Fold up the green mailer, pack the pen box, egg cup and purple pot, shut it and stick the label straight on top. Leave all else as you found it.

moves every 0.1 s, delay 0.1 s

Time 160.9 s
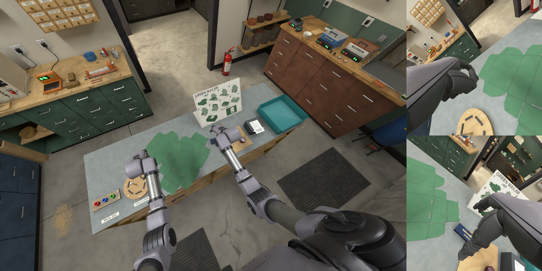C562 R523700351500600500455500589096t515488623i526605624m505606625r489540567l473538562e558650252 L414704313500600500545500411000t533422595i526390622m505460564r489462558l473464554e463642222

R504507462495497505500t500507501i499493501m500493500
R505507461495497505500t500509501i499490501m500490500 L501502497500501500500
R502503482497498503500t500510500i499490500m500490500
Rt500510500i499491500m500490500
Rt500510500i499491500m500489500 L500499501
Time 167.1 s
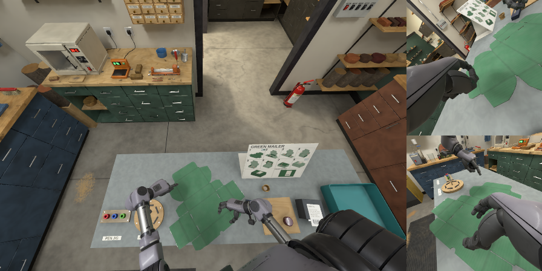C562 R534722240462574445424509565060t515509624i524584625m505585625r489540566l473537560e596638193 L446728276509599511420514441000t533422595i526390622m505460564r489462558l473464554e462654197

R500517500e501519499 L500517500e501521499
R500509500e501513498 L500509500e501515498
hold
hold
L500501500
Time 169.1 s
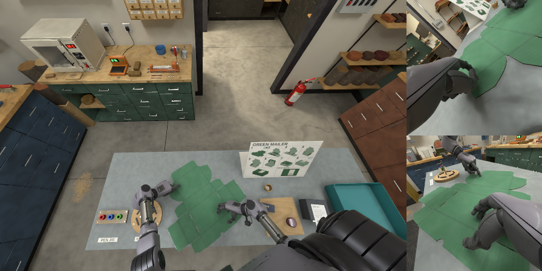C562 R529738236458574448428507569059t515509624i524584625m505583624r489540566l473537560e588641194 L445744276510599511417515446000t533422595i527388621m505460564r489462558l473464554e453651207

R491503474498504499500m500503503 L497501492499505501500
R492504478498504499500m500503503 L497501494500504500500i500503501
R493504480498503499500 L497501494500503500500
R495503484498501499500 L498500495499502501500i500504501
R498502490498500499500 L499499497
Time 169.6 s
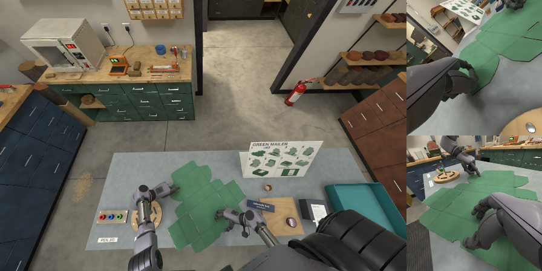C562 R525737227454575452434507575060t515509624i524584625m505585625r489540566l473537560e584638187 L443744273511599510414515452000t533422595i527388621m505460564r489462558l473464554e451651207

R499498494 L500495498i500504501
R499492496 L499489499
R499482499m500499500 L488486502499500503500i500500501
R500472501m500498499 L472486507497500506500i500498500
R500477500 L461486509496500507500
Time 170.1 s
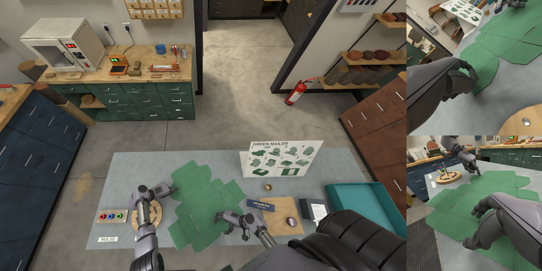C562 R525731226454574451434509574061t515509624i524584625m505586627r489540566l473537560e584633181 L440739273508599509413511452000t533422595i526391622m505460564r489462558l473464554e451651205

R499490500m500499499 L459486509495500507500
L472490506497500506500
R500500500 L489496503499500503500
L499500499
hold
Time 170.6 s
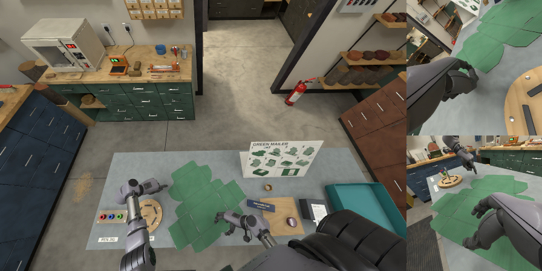C562 R525727226455574451434509574060t515509624i524584625m505584625r489540566l473537560e584632180 L425734276499600503412500452000t533422595i526390622m505460564r489462558l473464554e446649209

R500500501
R504501517501501499500
R510501539502503496500
R514501552502503494500
R515502555503503494500
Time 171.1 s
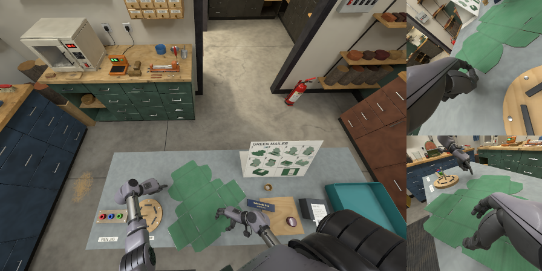C562 R528727237456577453436510576060t515509624i524584625m505584625r489540566l473537560e588636187 L425734276498600503412500452000t533422595i526390622m505460564r489462558l473464554e446649209

R515502554503504494500
R514502554503504494500
R514502553503504495500
R514502553503504495500
R513511546502503495500
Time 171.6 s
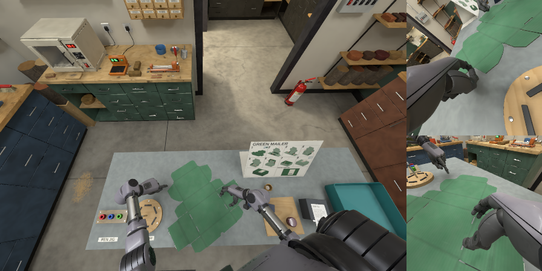C562 R536729267461583460443513581060t515509624i524584625m505584625r489540566l473537560e595643206 L425734276498600503413500452000t533422595i526390622m505460564r489462558l473464554e446649209

R509524535502502495500
R505523520
R501514506
R500507495
R498502490
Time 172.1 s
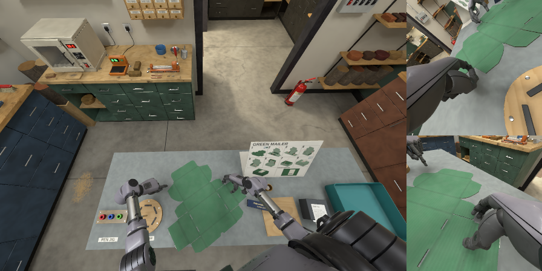C562 R540738280464586462445514583060t515509624i524584625m505584625r489540566l473537560e592647215 L425734276498600503412500452000t533422595i526390622m505460564r489462558l473464554e446649209

R498501485
R498501483
R498501482
R497501482
R498501482
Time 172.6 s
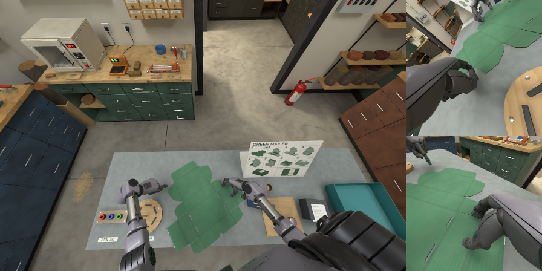C562 R539738273465586463446513583060t515509624i524584625m505585625r489540566l473537560e591646208 L425734276498600503412500452000t533422595i526390622m505460564r489462558l473464554e446649209

R498501482
R498502482m500499501
R497501482
R498499487
R500494495
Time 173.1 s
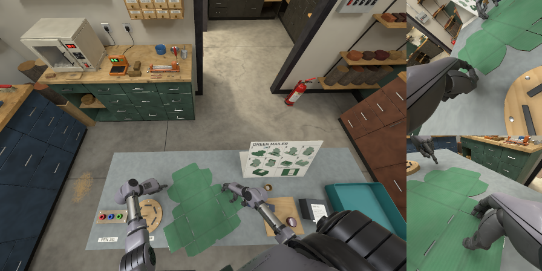C562 R538737265465586463446513583060t515509624i524584625m505585625r489540566l473537560e590644202 L425734276498600503412500452000t533422595i526390622m505460564r489462558l473464554e446649209

R497484491m500499500
R493473478499499501500
R488478463498498504500m500500499
R485488456497497507500
R483496454496496508500
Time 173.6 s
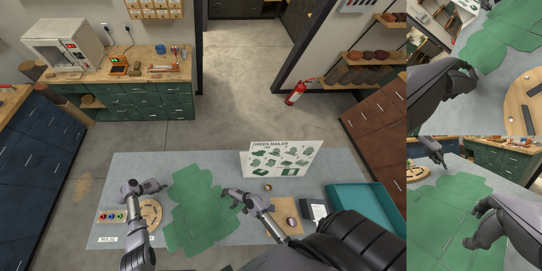C562 R534728253462584461443513581060t515509624i524584625m505584625r489540566l473537560e588638190 L425734276498600503412500452000t533422595i526390622m505460564r489462558l473464554e446649209

R483499453496495508500
R484500453496495509500
R484499454496496509500
R489499467497497506500
R495500487
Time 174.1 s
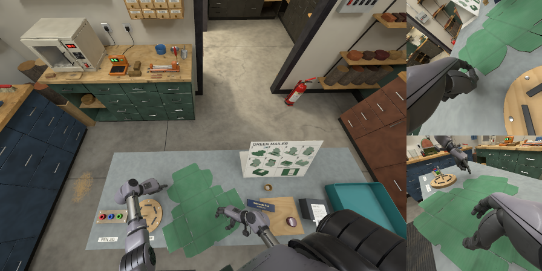C562 R524727228454575452436509576060t515509624i524584625m505584625r489540566l473537560e583632180 L425734276498600503412500452000t533422595i526390622m505460564r489462558l473464554e446649209

hold
hold
R502500504 L501500507500501500500
R503503507 L502500514500502500500
R503516506 L502500512
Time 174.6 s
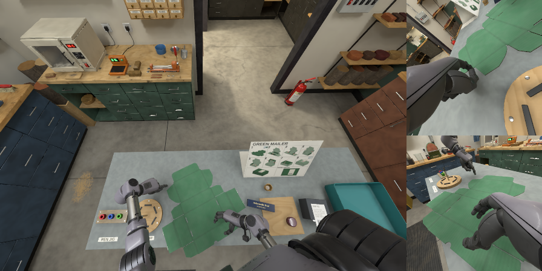C562 R524727227454574451435509575060t515509624i524584625m505584625r489540566l473537560e584633181 L425734278498600503412500452000t533422595i526390622m505460564r489462558l473464554e445648213

R501529501 L501501504
R500526500 L501507499
R500517501 L501513500
R500509501 L502516499
R502507499m500502501 L502516497
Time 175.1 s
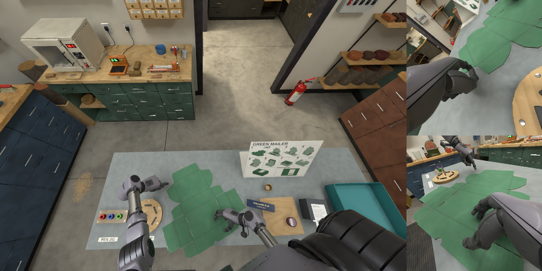C562 R524737229453574451435508575059t515509624i524584625m505582624r489540566l473537560e583638188 L426738280498600503412500453000t533422595i526390622m505460564r489462558l473464554e444645218

R503507498 L504511496
Rm500505503 L507505495
L510502493
Rm500507504 L509501493499499499500
R503506498m500508504 L506500494495496495500
